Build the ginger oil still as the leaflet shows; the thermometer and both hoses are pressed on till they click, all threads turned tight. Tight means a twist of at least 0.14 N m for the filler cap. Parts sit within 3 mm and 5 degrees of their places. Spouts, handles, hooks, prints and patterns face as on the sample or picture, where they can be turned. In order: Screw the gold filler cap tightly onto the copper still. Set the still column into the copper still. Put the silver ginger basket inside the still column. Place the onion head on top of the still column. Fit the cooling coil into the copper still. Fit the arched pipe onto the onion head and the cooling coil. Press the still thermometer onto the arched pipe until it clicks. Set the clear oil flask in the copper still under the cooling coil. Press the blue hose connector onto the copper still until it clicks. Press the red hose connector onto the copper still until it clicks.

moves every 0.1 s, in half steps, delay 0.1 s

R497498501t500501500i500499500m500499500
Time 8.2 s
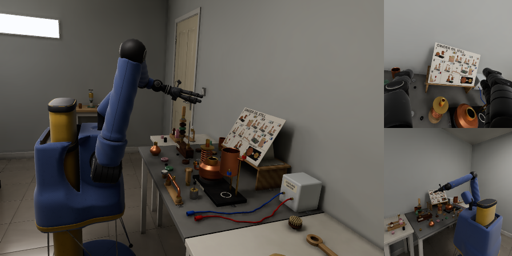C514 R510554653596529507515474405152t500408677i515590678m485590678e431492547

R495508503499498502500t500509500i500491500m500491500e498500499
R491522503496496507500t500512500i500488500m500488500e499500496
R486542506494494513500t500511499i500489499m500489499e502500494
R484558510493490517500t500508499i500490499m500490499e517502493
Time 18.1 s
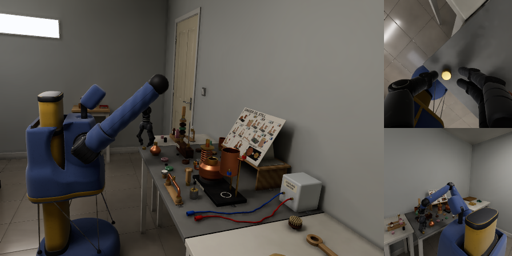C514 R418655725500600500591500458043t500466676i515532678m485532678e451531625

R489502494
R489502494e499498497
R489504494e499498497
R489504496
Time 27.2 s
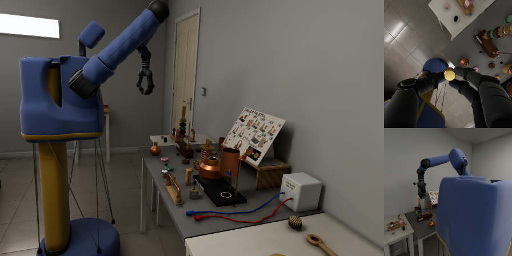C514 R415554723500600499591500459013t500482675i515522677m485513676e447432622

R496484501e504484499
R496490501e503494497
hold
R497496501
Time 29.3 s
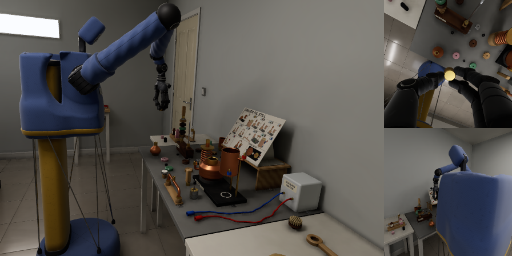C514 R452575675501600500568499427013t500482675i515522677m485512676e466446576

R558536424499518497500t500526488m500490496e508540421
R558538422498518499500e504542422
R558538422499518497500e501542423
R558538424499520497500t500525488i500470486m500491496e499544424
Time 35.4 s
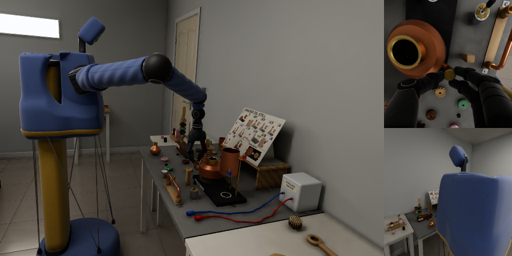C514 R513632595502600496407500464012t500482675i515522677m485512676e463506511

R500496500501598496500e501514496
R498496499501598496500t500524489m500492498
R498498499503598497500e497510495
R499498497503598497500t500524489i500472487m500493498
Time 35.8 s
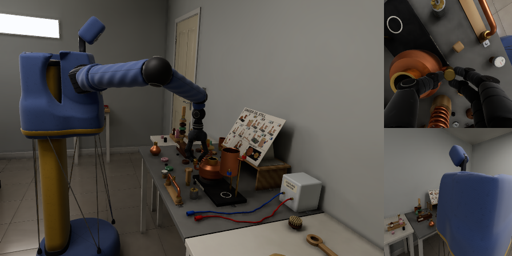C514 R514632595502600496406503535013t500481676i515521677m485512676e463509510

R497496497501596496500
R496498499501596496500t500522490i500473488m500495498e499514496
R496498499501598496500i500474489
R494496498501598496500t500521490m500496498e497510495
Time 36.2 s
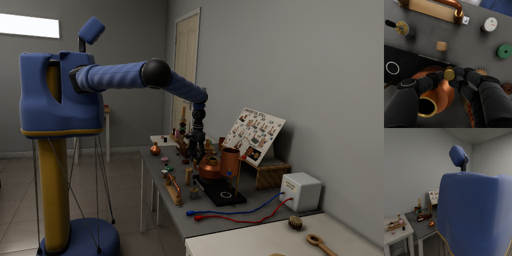C514 R514632594502600496453504588013t500481676i515521677m485512676e462511509

R494498498503598497500t500521491
R494498500503596497500e497512495
R492498499503596497500t500523490m500494498
R493498502501598496500e499506497
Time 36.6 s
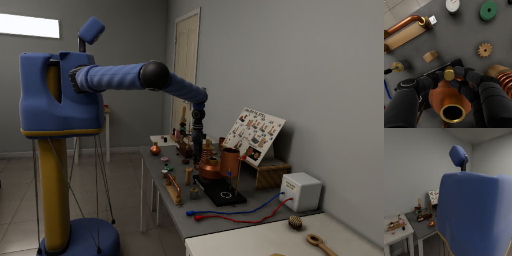C514 R514632593502600496524503597013t500481676i515521677m485512676e461513507

R493498502501598498500
R492498504503596497500
R492498504503596497500t500522490m500495498e496512492
R492498504503596497500
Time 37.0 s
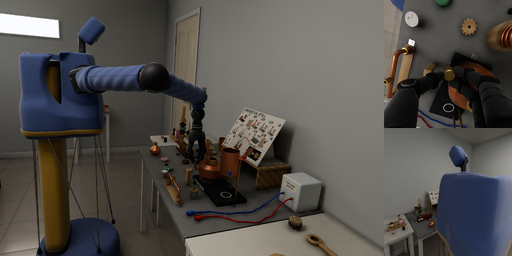C514 R513632592502600496583500556013t500481676i515521677m485513676e461515507

R494498506503594497500
R494498506501572496500t500520491i500475489e500504500
R496498505501536498500e501498503
hold
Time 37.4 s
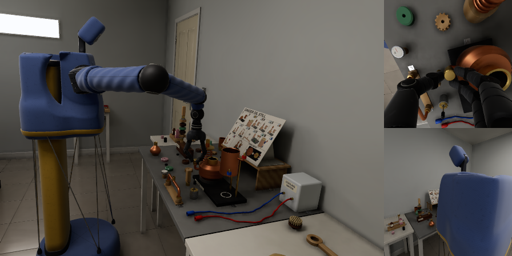C514 R512632593502600496600498501013t500482676i515522677m485513677e461516506

Rt500521491i500474489m500494498
hold
R497496501500500500500
hold
hold
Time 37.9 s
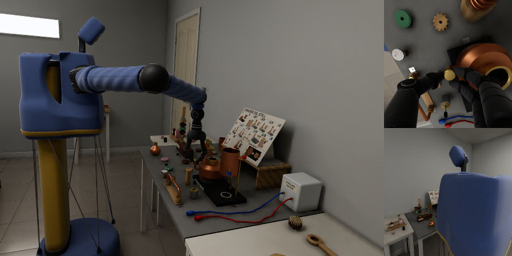C514 R512632593501600496600499498013t500482676i515522677m485513677e461516506

hold
R497496501
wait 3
R497498503t500515494i500481493m500495498
R499498504t500505498i500494498m500499499
R498498506504494501500t500499500i500501500m500501500
R498500506508482502500t500498500i500502500m500502500
R498500506508452502500t500497500i500503500m500504500
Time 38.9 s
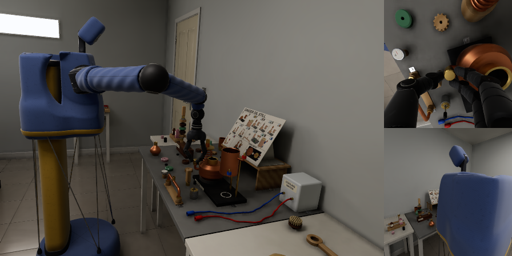C514 R512632593501600497600499500015t500480676i515523677m485514677e461516506

R498500506502422501500t500495500i500504500m500506501e499502497
R499498504500406500500t500492500i500507500m500513501
R499496504500404500500i500504500m500514501e500494500
R498498499500404500500i500500501
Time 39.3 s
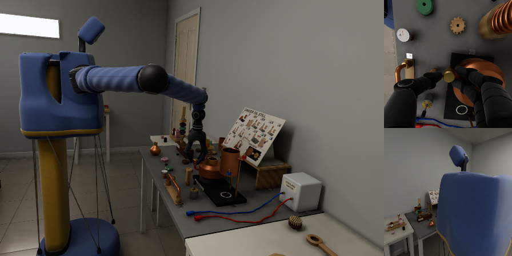C514 R512632593500600500588500548027t500475676i515528678m485521677e460516505

R498496499501404498500m500503500e499494502
R500496500501406498500m500499500
R500496500501406498500i500499500e499492502
R499498502498406499500m500498500
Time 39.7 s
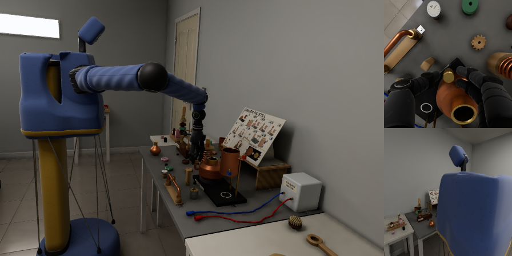C514 R513632593500600500535500594036t500471676i515528678m485530678e460515505

R501496504498404499500
R501496504500404500500e503490505
R499496502501406498500
R499496502501406498500
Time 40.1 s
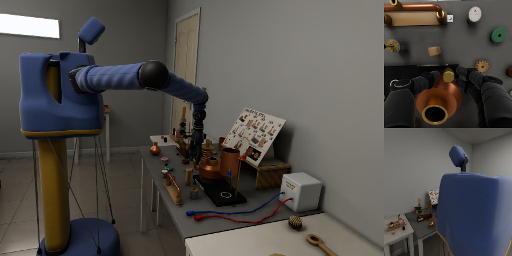C514 R513633594499600500465500594035t500471676i515528678m485528678e460512506

R497496503501404498500e503494505
R499496504498404499500
R499496504499406497500
R496498505501406498500e499492502
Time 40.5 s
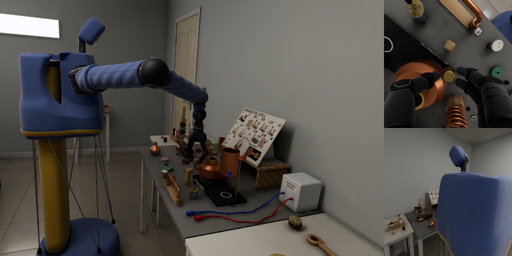C514 R513632594500600500417500555035t500471676i515528678m485528678e461510507

R495498503500406500500
R497496503500406500500
R497496503500404500500e501492503
R495496503501404498500
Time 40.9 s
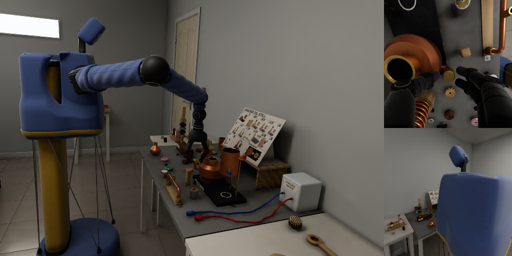C514 R513633594500600500402500479035t500471676i515528678m485528678e461508508

R494496505499406497500
R495498503499406497500e503490505
R495496503500404500500
R496496501500404500500
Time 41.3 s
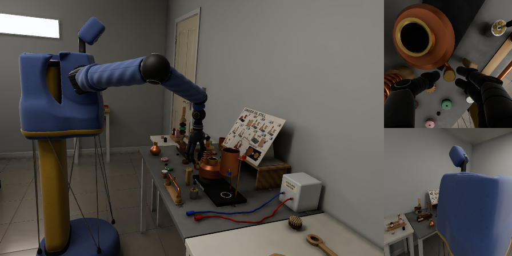C514 R513633595500600500440500420035t500471676i515528678m485528678e462506509

R494498500500406500500e499492502
R494496500501406498500
R496496501501406498500
R496496499500406500500e501490504
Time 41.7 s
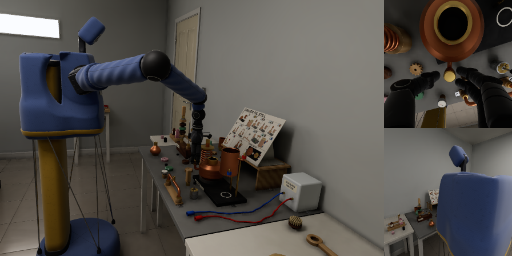C514 R512633595500600500506500400035t500471676i515528678m485528678e461503510

R496498499500410500500t500504501i500494500m500496501
R498496499501424498500t500508501i500493500m500493501e498516493
R496496501501444498500t500511497i500490497m500491498
R496498499500468500500t500503500i500496500m500496500
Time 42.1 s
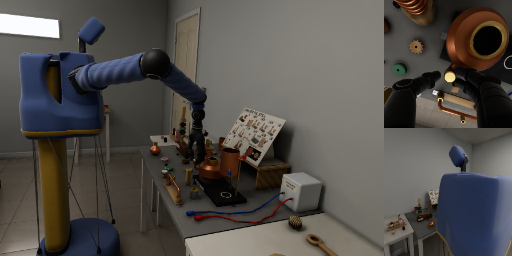C514 R512633594500600500566500425028t500474677i515524678m485525679e461503510

R497498501498488499500t500506498i500495498m500495498
Rt500521491i500482493m500484494
R497496503500512500500t500535481i500470487m500472488
R497496501500548500500t500536479i500468486m500471487
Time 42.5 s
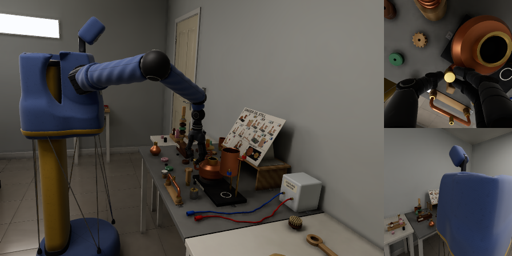C514 R512633594500600500576500435017t500481675i515521677m485519677e461503510

R499494502500580500500t500530483i500473488m500475489
R499494504502594501500t500526487i500477491m500480492
R499494504502598501500t500530484i500474489m500478490e499516496
R499494502500598500500t500533481i500472487m500475488
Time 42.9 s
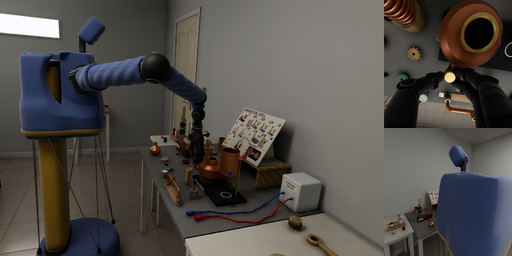C514 R512633595500600500544500410014t500482675i515520677m485518677e461506508

R499496502499596502500t500532482m500476489
R499496502499596502500e503514499
R497494501500598500500i500472488
R497494501500598500500e497506495
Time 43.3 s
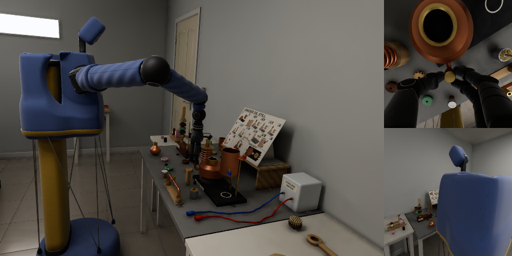C514 R513633595500600500473500404014t500482675i515520677m485518677e462509508

R498496499500598500500
R498494499500596500500
R496494499502594501500t500531483i500473488m500477490e497514495
R496496499502594501500e497496497
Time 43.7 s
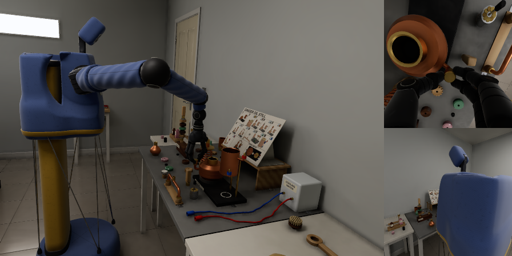C514 R513633595500600500411500454014t500482675i515520677m485517677e461511508

R496494499500594500500
R496494501500596500500
R494496500500598500500e497510495
R494494500500598500500
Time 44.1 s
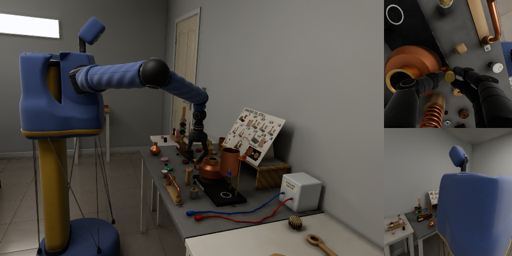C514 R514633594500600500403500523014t500482675i515520677m485517677e461511507

R494494500499596502500
R494494500501596503500t500530484i500474489m500479491e497510495
R493496502502598501500
R493496502500598500500
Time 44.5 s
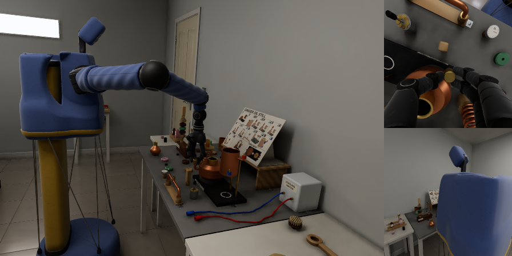C514 R514633593499600500443500582014t500482675i515520677m485517677e460513506

R493494502500596500500e497510495
R492496504500596500500
R492496504500596500500
R492494504500596500500i500475489e499508497
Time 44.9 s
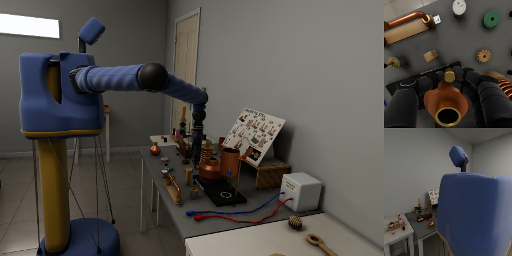C514 R513633593500600500503500600014t500482675i515520677m485517677e460515505

R494496505500598500500
R494496505502598501500
R494494505502596501500e499510497
R494496505500596500500
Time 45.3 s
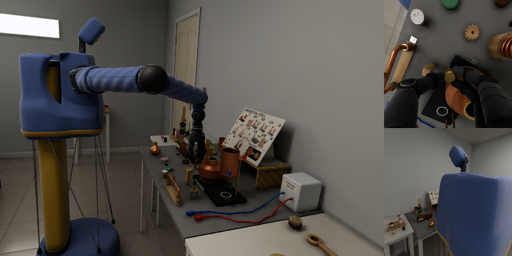C514 R512633593500600500575500566014t500482675i515520677m485517677e459517504

R496496507500598500500
R496494505500586500500e500506500
R497496503500548500500
hold
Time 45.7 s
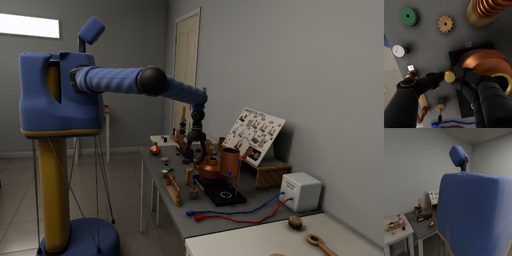C514 R512633593500600500600500503014t500482675i515520677m485517677e460518504

hold
R499494504500502500500t500527486i500477490m500481491
Rt500512495i500489496m500491497
R497494503500496500500t500499500i500501500m500501500
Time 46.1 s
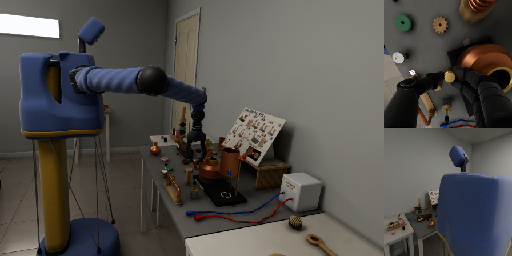C514 R512633594500600500600500496014t500482675i515520677m485517677e460518505

R497494501500482500500t500498500i500502500m500501500
R497494501500450500500t500498500i500503500m500502500
R498494499500420500500t500497500i500503500m500503500e500498500
R498496499500408500500t500494500i500505500m500507500
